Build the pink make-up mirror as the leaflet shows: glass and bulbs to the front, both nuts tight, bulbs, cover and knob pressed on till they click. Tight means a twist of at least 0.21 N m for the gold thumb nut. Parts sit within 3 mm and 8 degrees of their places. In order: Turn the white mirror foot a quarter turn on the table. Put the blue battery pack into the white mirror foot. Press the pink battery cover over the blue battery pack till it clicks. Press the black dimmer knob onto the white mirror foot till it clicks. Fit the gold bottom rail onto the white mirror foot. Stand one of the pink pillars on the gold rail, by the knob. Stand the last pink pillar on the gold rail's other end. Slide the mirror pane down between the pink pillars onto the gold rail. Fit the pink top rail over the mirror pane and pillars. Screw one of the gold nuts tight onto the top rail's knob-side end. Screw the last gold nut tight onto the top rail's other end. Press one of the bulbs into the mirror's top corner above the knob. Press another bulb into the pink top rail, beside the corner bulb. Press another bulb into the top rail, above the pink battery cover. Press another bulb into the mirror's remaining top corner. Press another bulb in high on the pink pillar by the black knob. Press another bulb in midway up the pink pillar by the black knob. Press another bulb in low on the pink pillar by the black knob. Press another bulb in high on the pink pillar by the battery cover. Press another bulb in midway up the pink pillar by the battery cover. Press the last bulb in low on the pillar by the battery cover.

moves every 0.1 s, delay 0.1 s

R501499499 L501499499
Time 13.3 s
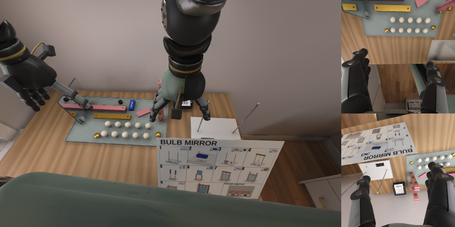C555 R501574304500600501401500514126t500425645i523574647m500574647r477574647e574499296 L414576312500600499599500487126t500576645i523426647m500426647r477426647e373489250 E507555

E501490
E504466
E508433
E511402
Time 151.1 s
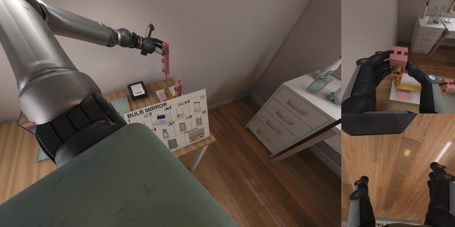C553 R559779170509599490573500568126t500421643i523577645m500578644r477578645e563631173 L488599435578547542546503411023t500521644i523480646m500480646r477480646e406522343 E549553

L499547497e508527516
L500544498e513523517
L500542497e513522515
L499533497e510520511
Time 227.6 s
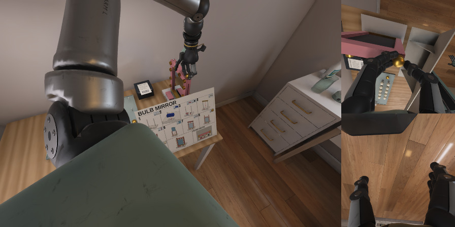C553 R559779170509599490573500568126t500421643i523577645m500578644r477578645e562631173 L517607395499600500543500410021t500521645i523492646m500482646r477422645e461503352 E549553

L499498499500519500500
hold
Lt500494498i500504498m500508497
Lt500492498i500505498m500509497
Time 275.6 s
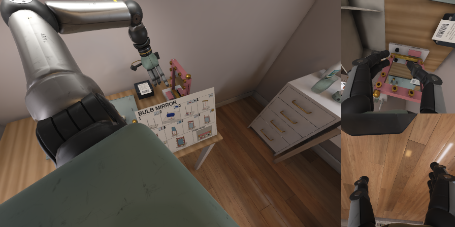C553 R559779170509599490573500568126t500421643i523577645m500578644r477578645e563632173 L474619394525597493457518589038t500529645i523472647m500473647r477401632e406529346 E549553

L464544484498490504500e492491490
L465545480498489505500
L466544477499489506500
L468544474500489507500
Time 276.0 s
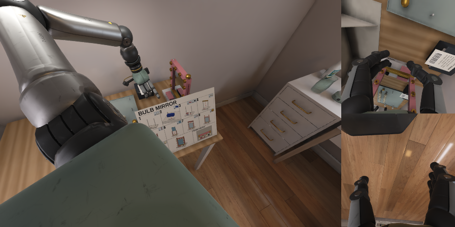C553 R559779170509599490573500568126t500421643i523577645m500578644r477578645e563631173 L460636388520598492445518581038t500529645i523472647m500473647r477401632e404527343 E549553

L469542471500488508500
L472539469501489508500
L475534470501490508500
L481525475501492506500
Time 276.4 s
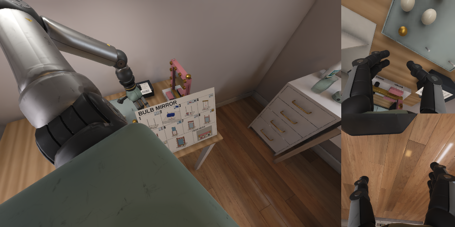C553 R559779170509599490573500568126t500421643i523577645m500578644r477578645e563631173 L446655377510599495430511571038t500529645i523472647m500473647r477401632e402529342 E549553

L487516482501495504500
L493508489501498503500
hold
hold
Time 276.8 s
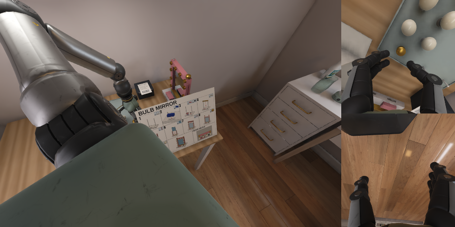C553 R559779171509599490573500568126t500421643i523577645m500578644r477578645e563631173 L440663369504600497424504565038t500529645i523472647m500473647r477401632e402530343 E549553

L501499499500500500500
hold
L497508499
L494520498499499500500
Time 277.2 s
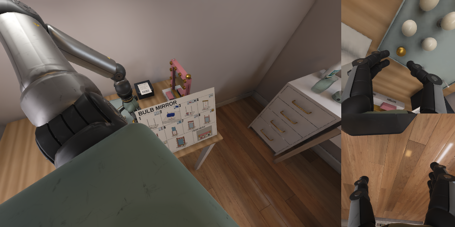C553 R559779170509599490573500568126t500421643i523577645m500578644r477578645e563631173 L440663369503600497424504565038t500529645i523472647m500473647r477401632e402530343 E549553

L495524498
L497522499
L499513499
hold
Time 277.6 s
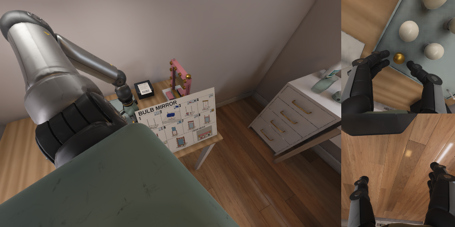C553 R559779170509599490573500568126t500421643i523577645m500578644r477578645e563631173 L438673369503600496423505564038t500529645i523472647m500473647r477401632e403538345 E549553

L500499498
hold
hold
hold
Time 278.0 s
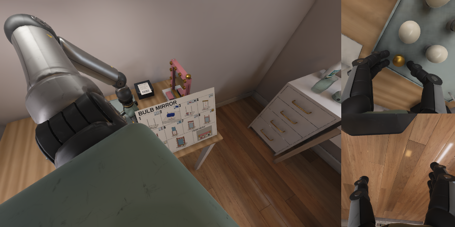C553 R559779170509599490573500568126t500421643i523577645m500578644r477578645e563631173 L438674369503600496423505564038t500529645i523472647m500473647r477401632e403539346 E549553

hold
L501499499
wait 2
Lt500499500i500501500m500501500
Lt500496500i500505500m500505500
Lt500495500
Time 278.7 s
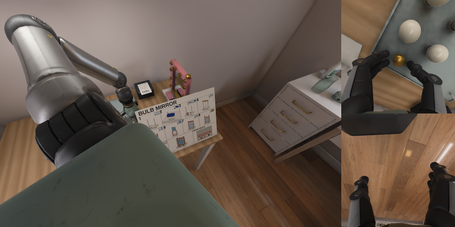C553 R559779170509599490573500568126t500421643i523577645m500578644r477578645e563631173 L438674369503600496423505564037t500528645i523473647m500473647r477401632e403539346 E549553

Lt500495500i500505500m500505500
Lt500495500i500505500m500505500
Lt500495500i500505500m500505500
Lt500495500i500505500m500505500
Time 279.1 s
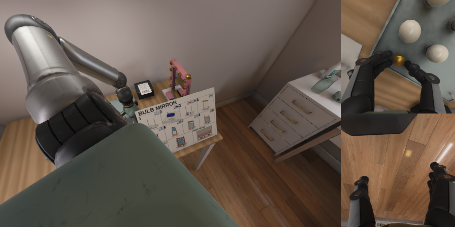C553 R559779170509599490573500568126t500421643i523577645m500578644r477578645e563631173 L438674369503600496423505564025t500523645i523479647m500480647r477401632e403539346 E549553

Lt500495500i500505500m500505500
Lt500501500i500505500m500500499
Li500505500
Li500505500
